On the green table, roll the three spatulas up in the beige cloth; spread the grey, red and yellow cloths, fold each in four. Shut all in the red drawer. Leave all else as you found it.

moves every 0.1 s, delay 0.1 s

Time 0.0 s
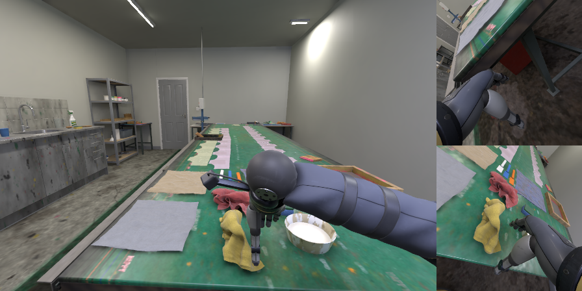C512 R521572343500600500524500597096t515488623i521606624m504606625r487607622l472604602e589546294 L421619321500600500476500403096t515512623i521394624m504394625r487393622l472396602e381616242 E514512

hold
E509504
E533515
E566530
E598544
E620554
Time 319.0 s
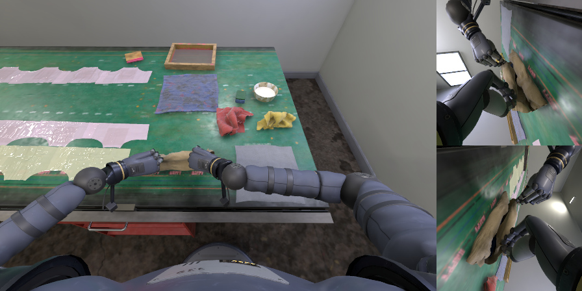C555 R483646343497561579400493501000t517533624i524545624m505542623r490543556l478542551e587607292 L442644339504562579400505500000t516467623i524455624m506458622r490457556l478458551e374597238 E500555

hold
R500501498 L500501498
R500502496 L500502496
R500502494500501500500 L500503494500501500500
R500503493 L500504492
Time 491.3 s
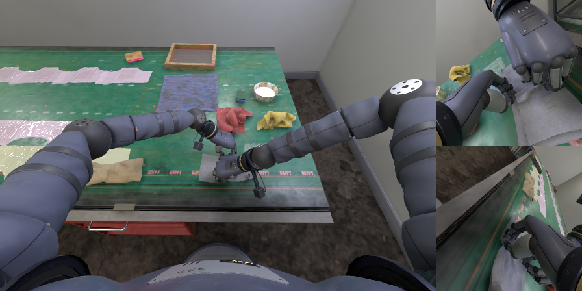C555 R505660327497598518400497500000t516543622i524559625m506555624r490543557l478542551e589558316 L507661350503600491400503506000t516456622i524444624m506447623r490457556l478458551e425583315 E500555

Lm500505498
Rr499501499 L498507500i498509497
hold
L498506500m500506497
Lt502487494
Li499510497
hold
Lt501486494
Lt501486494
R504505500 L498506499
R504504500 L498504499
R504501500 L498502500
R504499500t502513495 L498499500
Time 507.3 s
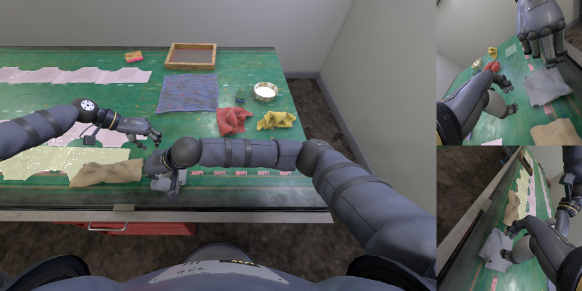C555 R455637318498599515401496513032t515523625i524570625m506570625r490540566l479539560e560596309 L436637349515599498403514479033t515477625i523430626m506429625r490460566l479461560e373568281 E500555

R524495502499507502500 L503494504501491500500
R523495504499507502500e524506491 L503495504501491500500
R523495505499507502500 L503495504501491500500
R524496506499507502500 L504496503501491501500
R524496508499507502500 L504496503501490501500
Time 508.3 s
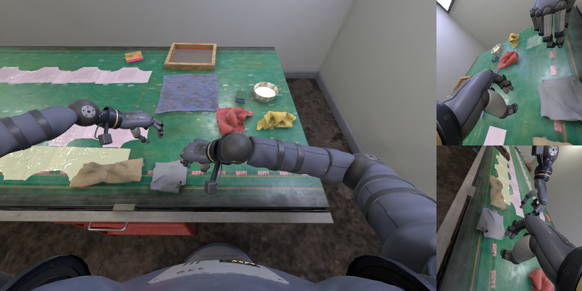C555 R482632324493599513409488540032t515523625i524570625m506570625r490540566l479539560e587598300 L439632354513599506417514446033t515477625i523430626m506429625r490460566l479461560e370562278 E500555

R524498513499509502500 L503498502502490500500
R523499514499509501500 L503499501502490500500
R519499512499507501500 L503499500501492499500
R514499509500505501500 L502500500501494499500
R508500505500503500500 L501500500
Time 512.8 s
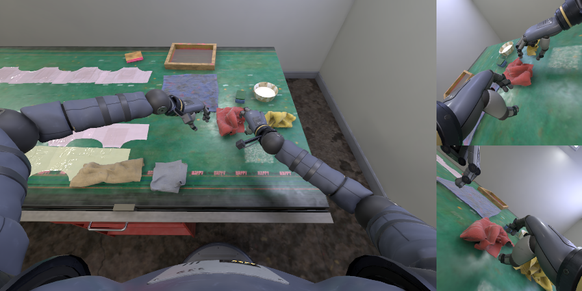C555 R528646383486584553479446581055t515512625i524582625m506582625r490540566l479539560e595612279 L481634373514599505434514426042t515482625i524425626m506424625r490460566l479461560e397568307 E500555

R498510501503500500500 L486498491504504499500
R498510502 L486500490504505499500
R499512503 L484501489505505498500
R500513504 L483500489506505498500
R500511504 L486500490505505499500
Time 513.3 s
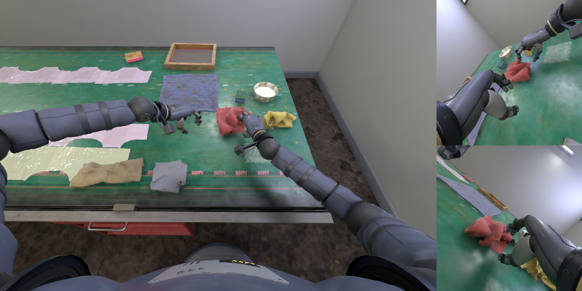C555 R527652384486582556479443579055t515512625i524582625m506582625r490540566l479539560e590617276 L472633368518598513428522434042t515482625i524425626m506424625r490460566l479461560e387567300 E500555

R500508503 L490500492503503499500
R500505501 L495500496502502499500
hold
hold
R500496499497501500500t500506500i500496500m500496500
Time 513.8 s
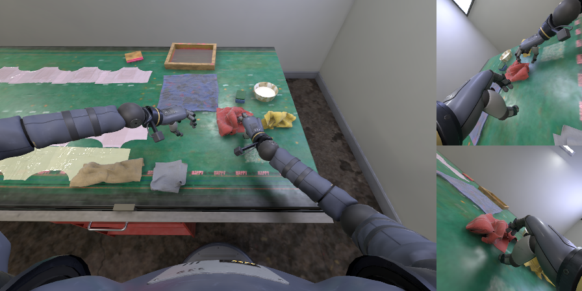C555 R527655385486582556479443579054t515513625i524582625m506582625r490540566l479539560e588619276 L469633365520597517425526439042t515482625i524425626m506424625r490460566l479461560e383566296 E500555

R500493497494501499500t500507500i500495500m500490500
R500491495491502498500t500507500i500495500m500495500e515482517
R500491493488502497500t500505500i500495500m500495500e513480519
R500491494487502497500i500495500m500497500e508482518
R499493495486503497500t500504499i500497500r500500499e503484517
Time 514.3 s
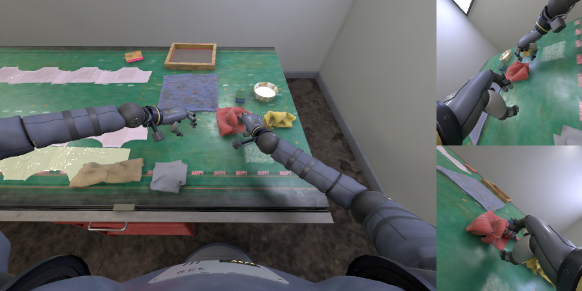C555 R527652382490590543480456588039t515521625i524575625m506574625r490540566l479539560e593612282 L469633365520597517425526439042t515482625i524425626m506424625r490460566l479461560e383566296 E500555

R499495497486503497500t500501500i500498500r499500500e500486517
R499496499487503498500e497488517
R500498501487503498500
R499500502486503497500
R499503504485504497500r501500500
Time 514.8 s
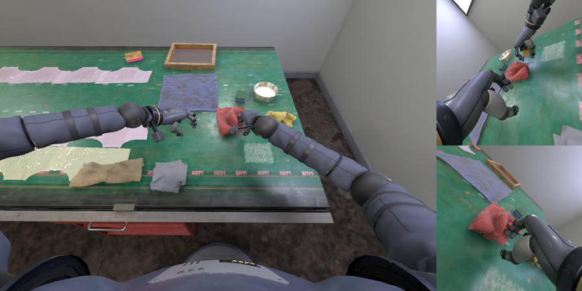C555 R527650380497598518484481597035t515522625i524572625m506572625r489540566l479539560e593605291 L469633365520597517425526439042t515482625i524425626m506424625r490460566l479461560e383566296 E500555

R498506505484505498500
R498508505485505498500
R498509504487504498500
R499511503492502499500
R500511501497501500500
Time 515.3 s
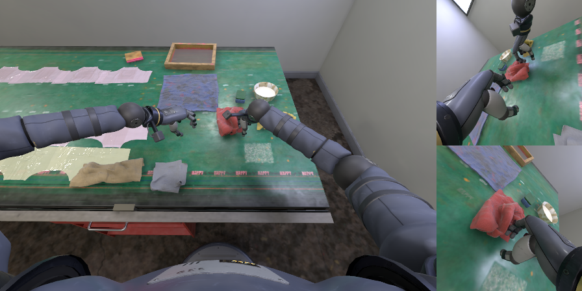C555 R526654381501600491492509599035t515522625i524572625m506572625r490540566l479539560e583601300 L469633365520597517425526439042t515482625i524425626m506424625r490460566l479461560e383566296 E500555

R500510500
R500509500500500500500
hold
R500502500
hold
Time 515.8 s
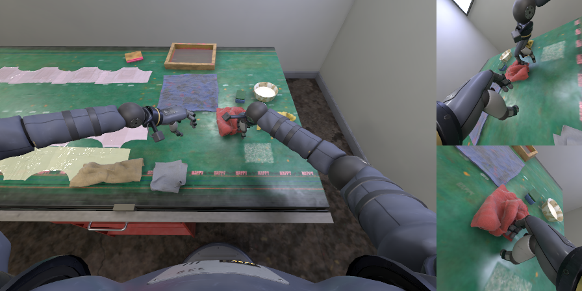C555 R526659382501599490492510599035t515522625i524572625m506572625r490540566l479539560e581601301 L469633365520597517425526439042t515482625i524425626m506424625r490460566l479461560e383566296 E500555

hold
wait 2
R500501500
R500502499
hold
R500502499
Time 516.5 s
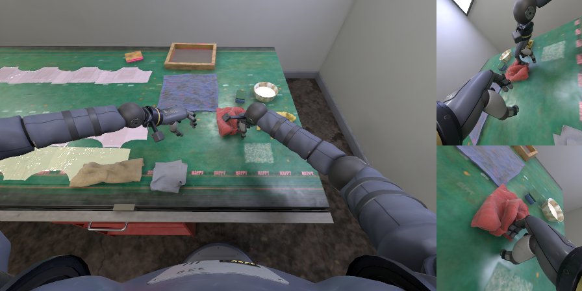C555 R526659381501599490492510599035t515522625i524572625m506572625r490540566l479539560e580602301 L469633365520597517425526439042t515482625i524425626m506424625r490460566l479461560e383566296 E500555

hold
hold
R501502497i500499500
R503502493
R504502489
R504502488
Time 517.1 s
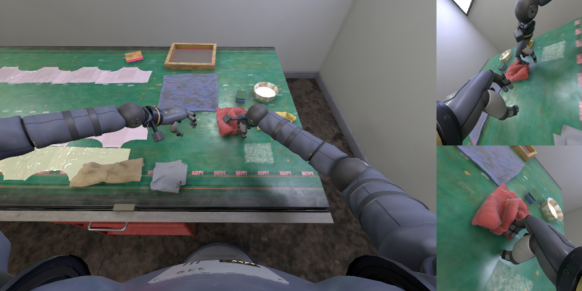C555 R527659380501600491492509599036t515522625i524574626m506572625r490540566l479539560e582602300 L469633365520597517425526439042t515482625i524425626m506424625r490460566l479461560e383566296 E500555

R504502488i500496499
R504502488
R504502488i500496499
R504502488i499497500
R504501488
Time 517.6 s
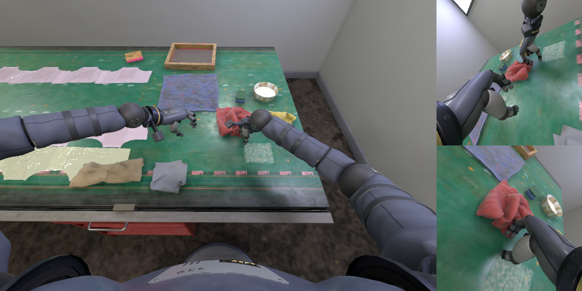C555 R529659374501600491492509599035t515522625i524571625m506573625r490540566l479539560e586604296 L469633365520597517425526439042t515482625i524425626m506424625r490460566l479461560e383566296 E500555

R504502488
R505502488i500501500m500498500
R505502488
R504502488i500501500
R504502488m500498500
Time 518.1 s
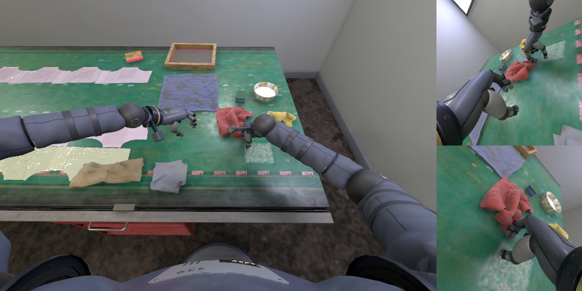C555 R531659368501600491492509599035t515522625i524572625m506573625r490540566l479539560e591605292 L469633365520597517425526439042t515482625i524425626m506424625r490460566l479461560e383566296 E500555

R504502488i500499500
R504502487
R505502487i500497500m500501500
R505502488i500496500
R504502488i500495500
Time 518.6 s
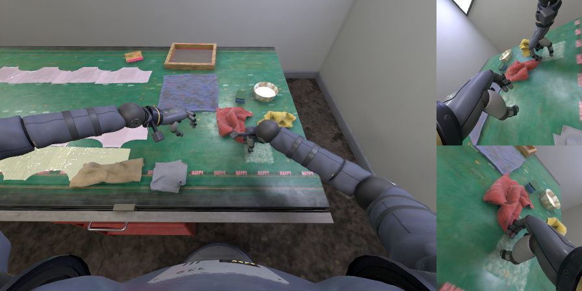C555 R532659362501600491492509599036t515522625i524575626m506572625r490540566l479539560e595606288 L469633365520597517425526439042t515482625i524425626m506424625r490460566l479461560e383566296 E500555

R504502488
R503502490i499494499
R502502494
Ri499495499
hold
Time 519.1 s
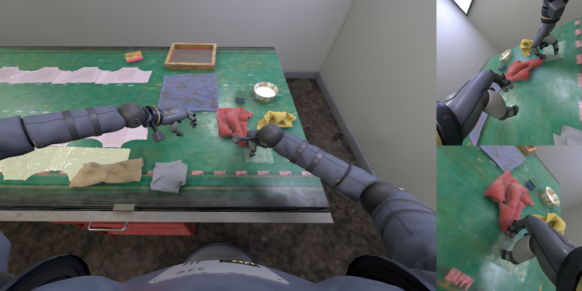C555 R534659358501600490492510599034t515522625i524571625m506572625r490540566l479539560e598606286 L469633365520597517425526439042t515482625i524425626m506424625r490460566l479461560e383566296 E500555

hold
R503495499500500500500t500493500i499505500m500506500 L508501500499497501500t500504500i500496500m500496500
R505489498i499506500 L517501499498495502500
R507482498502500500500i500507500m500505500 L525501499498493502500
R510478499503500500500i501504500 L530502500498490502500
R513477500503499500500 L531502501497489503500
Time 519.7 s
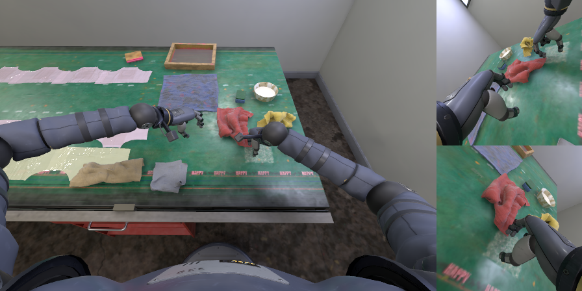C555 R536654357501600492492508599047t515516625i523577625m506578625r490540566l479539560e600605285 L477634365516598515430522432050t515485625i524421626m506421625r490460566l479461560e386571298 E500555

R515479500503499501500 L530502501497489503500
R519482501503498501500 L529504502498488502500
R522483503503496502500 L528504503498488502500
R526484505503494503500 L527504504498488502500e531511515
R529485506504493503500 L527505505498488501500e532509514
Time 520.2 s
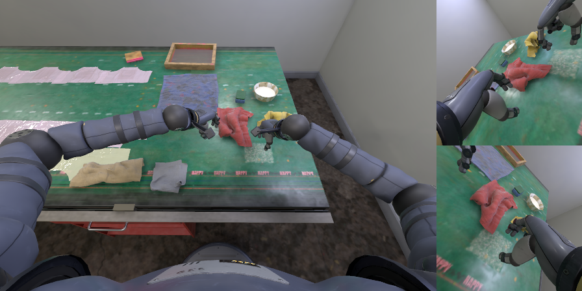C555 R546643358499600498487502599048t515515625i524578625m506578625r490540566l479539560e609599281 L493636366508599513447515417050t515485625i524421626m506420625r490460566l479461560e401581306 E500555

R530486507504492504500 L527506506498488501500
R531487508503491504500 L526507506497488502500
R530487509503491504500 L526507506497488501500
R528487510503491504500 L526507506498488501500
R527488511502491504500 L527508505498487501500
